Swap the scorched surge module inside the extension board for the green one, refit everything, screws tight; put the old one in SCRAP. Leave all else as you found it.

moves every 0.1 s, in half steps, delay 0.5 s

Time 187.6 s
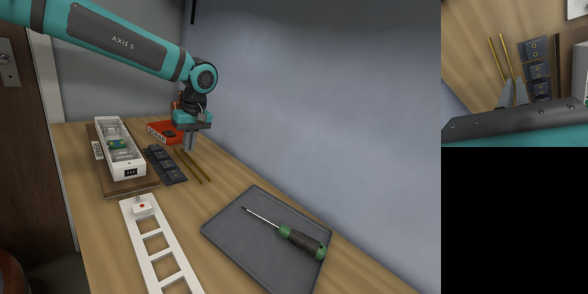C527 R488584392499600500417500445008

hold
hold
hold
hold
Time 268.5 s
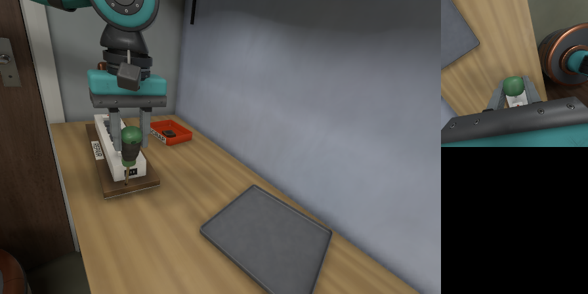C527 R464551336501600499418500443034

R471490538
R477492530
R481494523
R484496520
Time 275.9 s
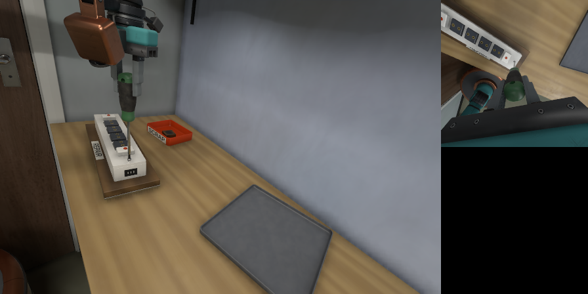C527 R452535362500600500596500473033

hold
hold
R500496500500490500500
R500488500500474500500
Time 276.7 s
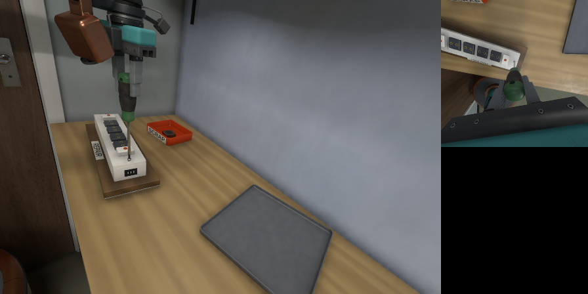C527 R452535362500600500591500458033

R498498500500358500500
R498496500500358500500
R498496499500356500500
R498496499500356500500
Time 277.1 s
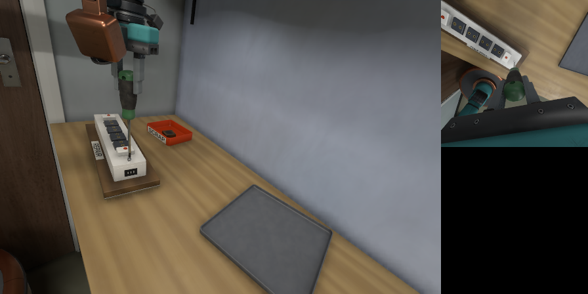C527 R452534362500600500600500494033

R497498500500354500500
R497498499500356500500
R497498499500356500500
R498498498500356500500
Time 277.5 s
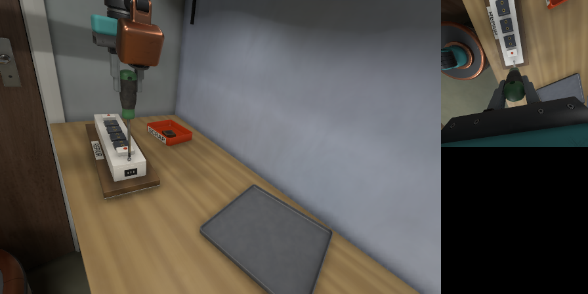C527 R452534363500600500574500567033

R498498498500356500500
R499498498500354500500
R498496499500354500500
R497496497500354500500
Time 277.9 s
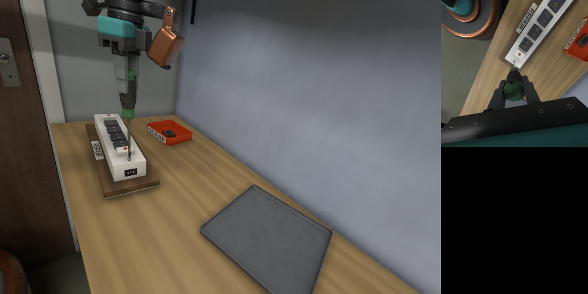C527 R452534363500600500501500600033

R497496500500356500500
R497498499500356500500
R499498498501356502500
R500498498500356502500
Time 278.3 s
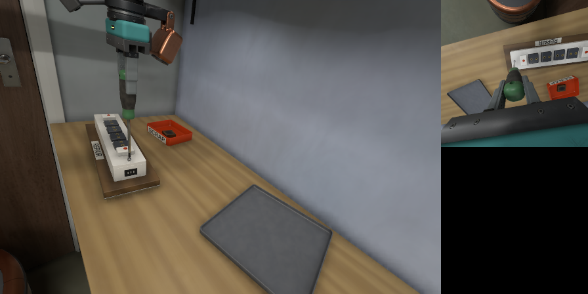C527 R452534363500600500428500570033

R498498498500356500500
R498498499500356500500
R498496499500354500500
R499498499500362500500
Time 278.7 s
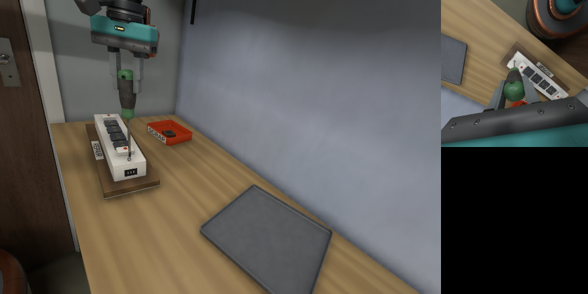C527 R452534363501600500400501495033

R499504498500400500500
R497512499500452500500
R498512499500526500500
R498510500500586500500
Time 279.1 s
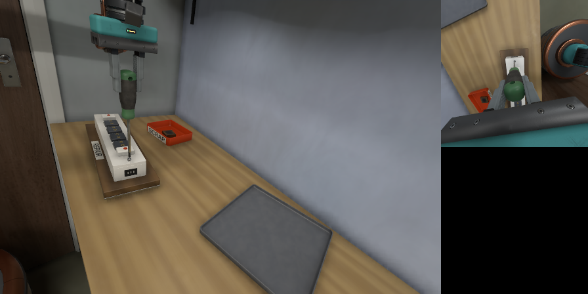C527 R452534362500600500435500424033

R498504500500626500500
R498504501500644500500
R500504500500648500500
R499504499501650499500
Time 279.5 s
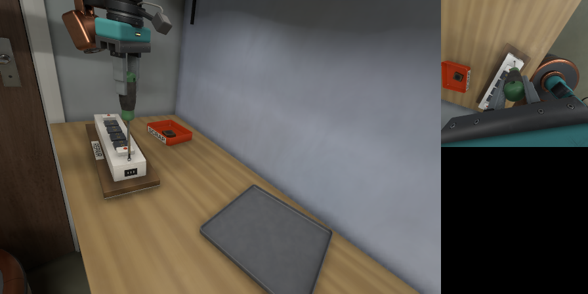C527 R452535362500600500481500402033

R498504499501648498500
R498504499501648498500
R498504500500648500500
R500504500500650500500
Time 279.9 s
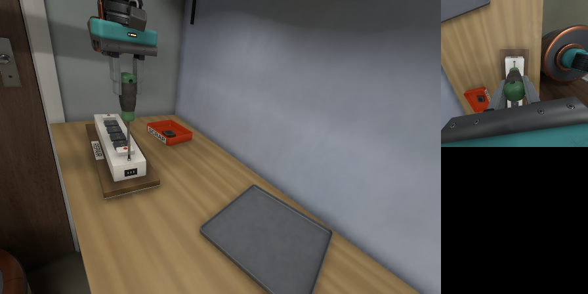C527 R452535362500600500425500434033

R500504500500650500500
R497504499500650500500
R497504500502650499500
R499504499501650499500
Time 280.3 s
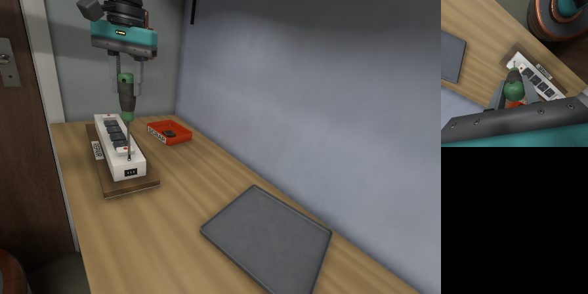C527 R452535362500600500401500510033

R498504499500650500500
R500504500500648500500
R500504500500648500500
R498504500500648500500
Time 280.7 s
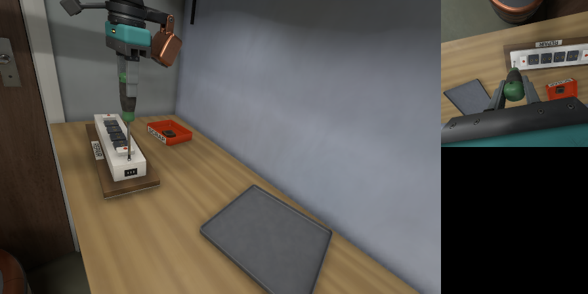C527 R452535363500600500441500581033

R500504500500650500500
R500504500500650500500
R500504500500650500500
R500504500500650500500
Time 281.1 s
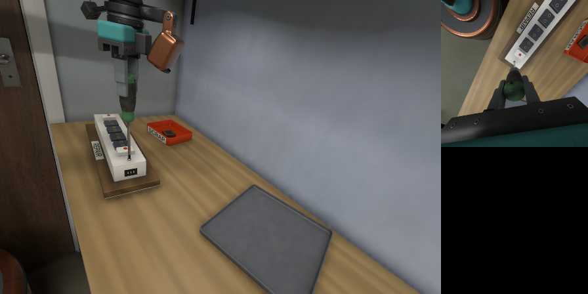C527 R452535362500600500520500598033

R498504499500648500500
R498504500500642500500
R498504500500602500500
R500504500500558500500
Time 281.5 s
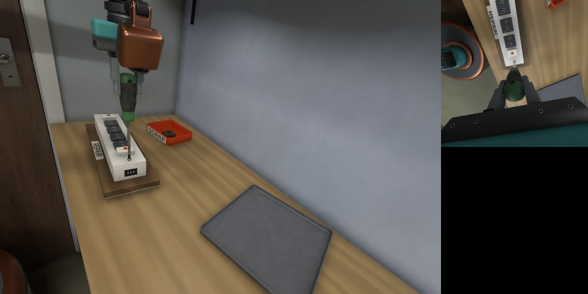C527 R452535362500600500586500551033

hold
R499504498
hold
hold
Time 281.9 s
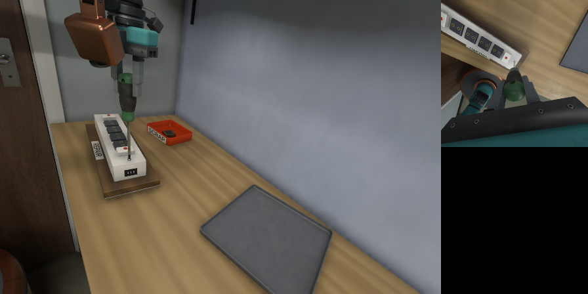C527 R452535362500600500596500473033

R497496499500492500500
R500490500500476500500
R498486501500438500500
R497486499500400500500
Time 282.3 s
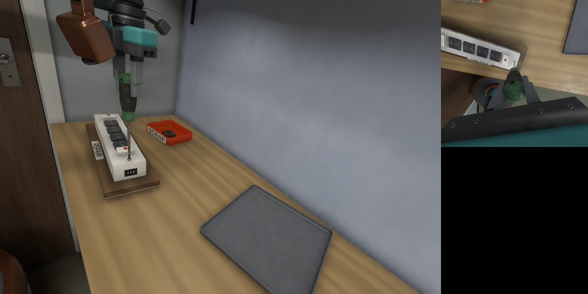C527 R452535362500600500591500458033

R496490499500370500500
R498496498500360500500
R498498500500356498500
R498498500500356498500
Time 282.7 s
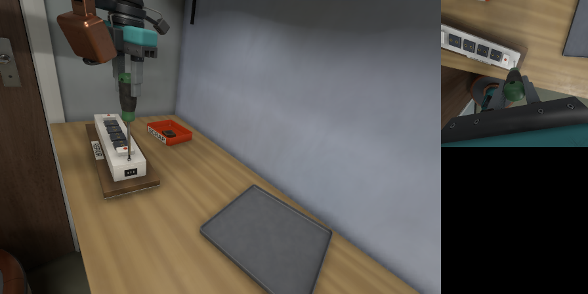C527 R452535363500600500593500464033

R496496498501356498500
R497496498500356500500
R499498499500356500500
R499498498500356500500
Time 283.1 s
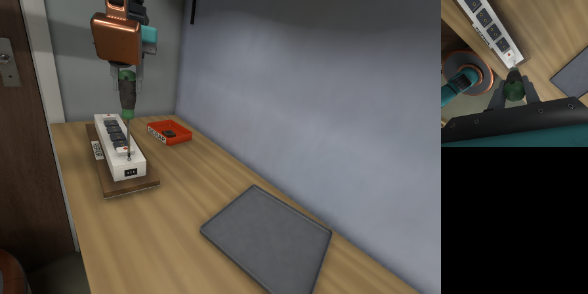C527 R452534363500600500595501533033

R497498499500356500500
R498496498500354500500
R498496500500354500500
R498498499500354500500
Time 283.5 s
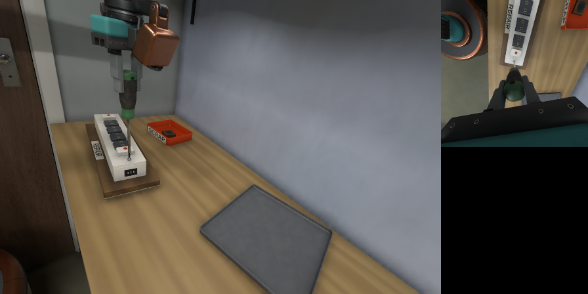C527 R452534363500600500541500591033

R498498499500356500500
R497498497500356500500
R498496497500356500500
R499498498500356500500
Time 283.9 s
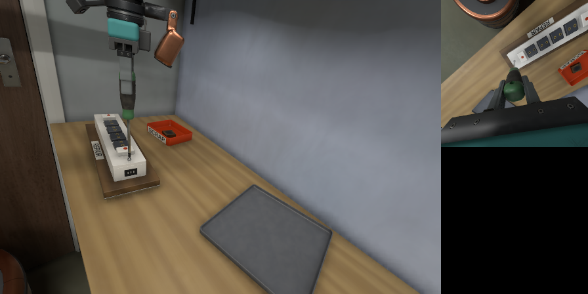C527 R452534363500600500462500592033

R499498498500356500500
R498498500500356500500
R498496500500354502500
R498496499499354502500
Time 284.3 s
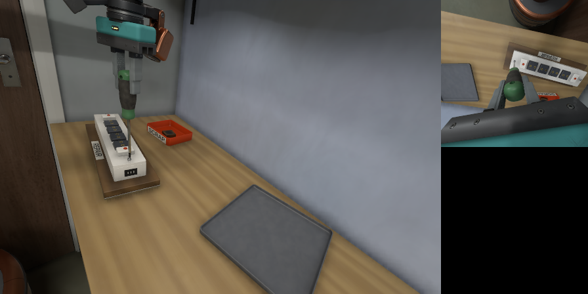C527 R452534363500600500406500535033

R499498497500354500500
R499500499500364500500
R499506498500402500500
R497510499500452500500
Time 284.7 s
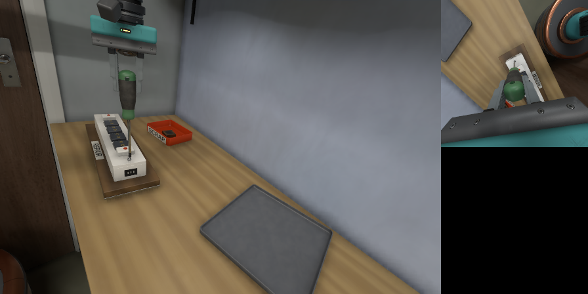C527 R452534362501600500410501456033

R500512498500526500500
R498508498500586500500
R498506500500628500500
R498506501500644500500
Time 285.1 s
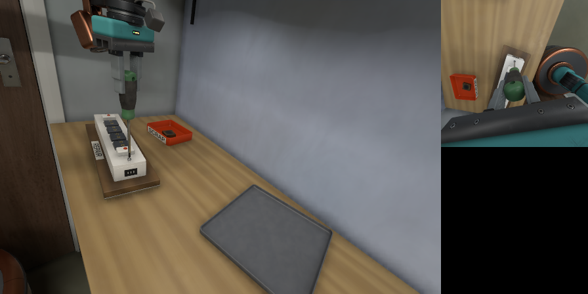C527 R452534362500600501469500405033

R498504501500648500500
R497504500500648500500
R498504499500648500500
R498504499500648500500
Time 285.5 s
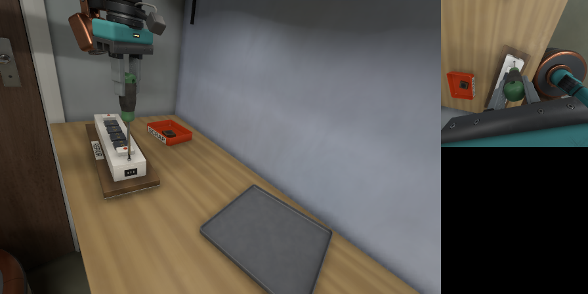C527 R452535362500600500457500410033

R498504500500650498500
R498504500500650498500
R498504500500650500500
R500504500500648500500
